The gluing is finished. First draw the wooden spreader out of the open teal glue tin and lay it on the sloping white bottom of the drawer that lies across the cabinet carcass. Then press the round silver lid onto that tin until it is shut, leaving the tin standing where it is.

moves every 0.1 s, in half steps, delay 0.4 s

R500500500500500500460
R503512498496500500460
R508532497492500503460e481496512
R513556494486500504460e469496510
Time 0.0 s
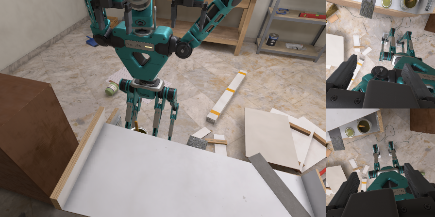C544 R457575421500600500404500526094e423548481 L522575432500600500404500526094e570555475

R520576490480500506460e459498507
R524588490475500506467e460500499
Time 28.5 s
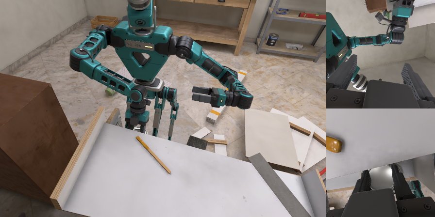C544 R472684387492596472404500526044e412612433 L533635409402497517485464408094e592658470

hold
R499524503
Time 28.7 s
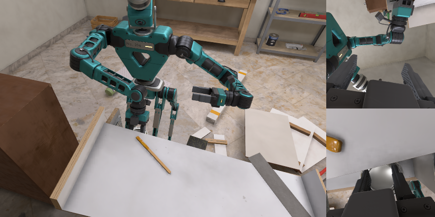C544 R472684387492596472404500526044e412612433 L533635409402497517485464408094e592658470

R499504503
R499480503
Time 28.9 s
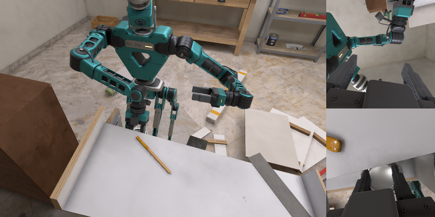C544 R472684387492596472404500526044e412613433 L533635409402497517485464408094e592658470

R500456504500500500540
R504440514500500500540
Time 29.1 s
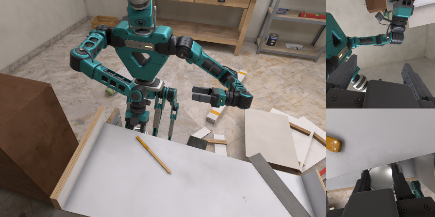C544 R472684387492596472404500526044e412613433 L533635409402497517485464408094e592658470

R508440528500500500540
R514438548500500500540
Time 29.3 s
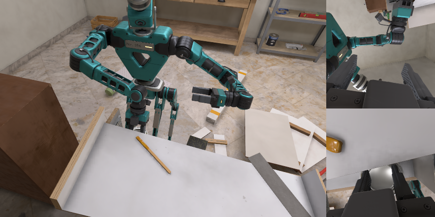C544 R472684387492596473404500526044e412612433 L533635409402497517485464408094e592658470

R516436563500500500532
R519436568
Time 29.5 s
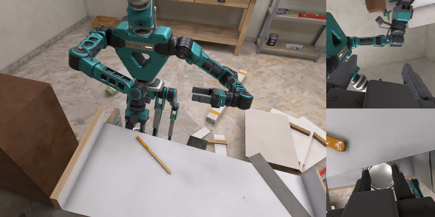C544 R471680387492596473404500526044e411610433 L533635409402497517485464408094e592658469

R519440568
R518448559
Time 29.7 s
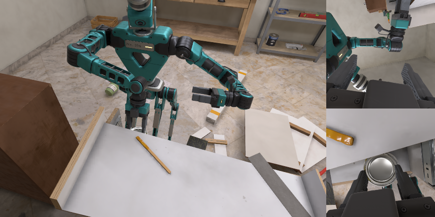C544 R472673390492596473404500526062e410606434 L533635409402497517485464408094e592658469

R514458548
R510470534
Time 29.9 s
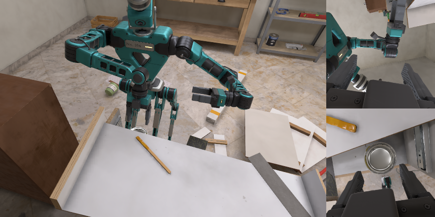C544 R474666397493596473404500526080e409601435 L533635409402497517485464408094e592658469

R507480522
R502490511
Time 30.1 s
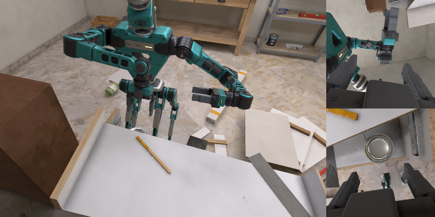C544 R476659404493596473404500526094e409596436 L533635409402497517485464408094e592658469

hold
hold
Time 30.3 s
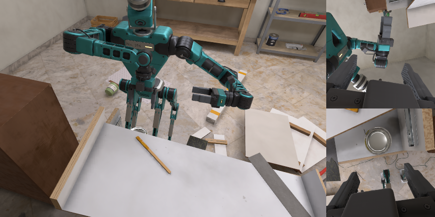C544 R478654410492596473404500526094e410593437 L533635409402497517485464408094e592658469

hold
hold
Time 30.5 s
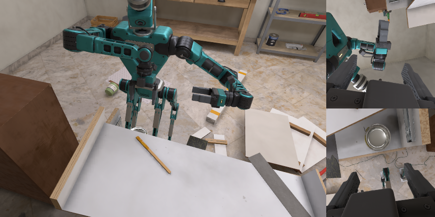C544 R478652413493596473404500526094e410592438 L533635409402497517485464408094e592658469

hold
hold
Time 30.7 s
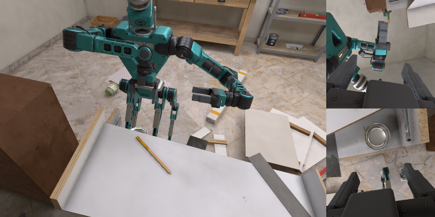C544 R478651413492596473404500526094e410591438 L533635409402497517485464408094e592658469

hold
hold
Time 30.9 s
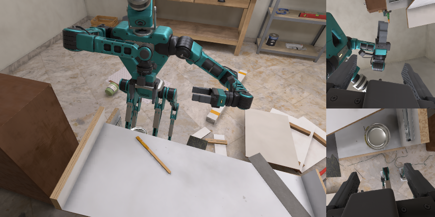C544 R478651413492596473404500526094e410591438 L533635409402497517485464408094e592658469

hold
hold
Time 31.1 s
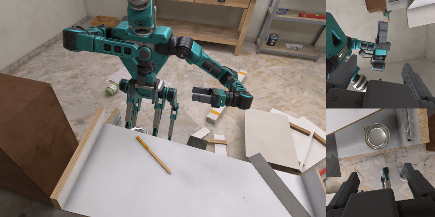C544 R478651413492596473404500526094e410592438 L533635409402497517485464408094e592658469

hold
hold
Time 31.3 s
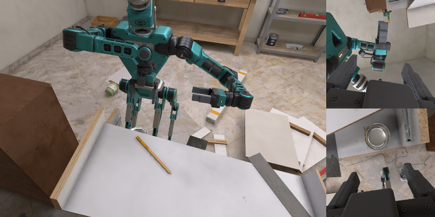C544 R478651413492596473404500526094e410592438 L533635409402497517485464408094e592658469

hold
hold
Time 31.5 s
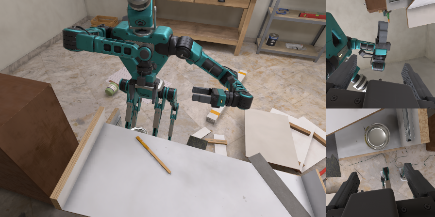C544 R478651413492596473404500526094e410592438 L533635409402497517485464408094e592658469

hold
hold
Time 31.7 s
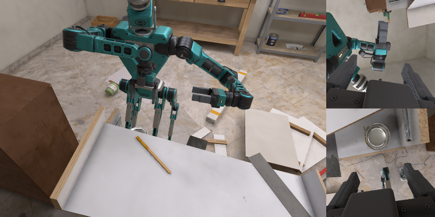C544 R478651413493596473404500526094e410592438 L533635409402497517485464408094e592658469

hold
hold
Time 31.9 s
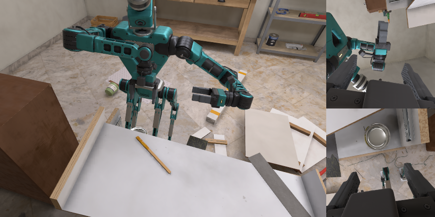C544 R478651413493596473404500526094e410592438 L533635409402497517485464408094e592658469

hold
hold
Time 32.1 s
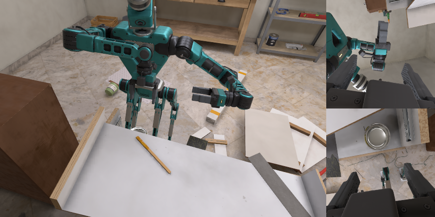C544 R478651413493596473404500526094e410592438 L533635409402497517485464408094e592658469

done
